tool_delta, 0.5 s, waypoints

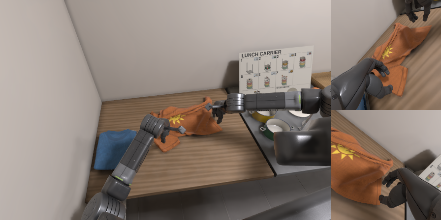R 229 698 653, -1 100 1, -7 -1 100, 31, tips 15 24 125, 23 69 126, 6 69 126, -10 40 66, -21 39 60. L -32 697 545, 0 100 1, -18 1 -98, 31, tips 15 -24 124, 24 -69 125, 6 -70 125, -10 -40 66, -22 -40 60. Base. Camera 764, -3 69 72, 100 4 0

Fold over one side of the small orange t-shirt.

R502493520502499501501t500500500m500501499l500500500 L505506520498500501501t500500500m500500500r500499500l500500500 B500500500
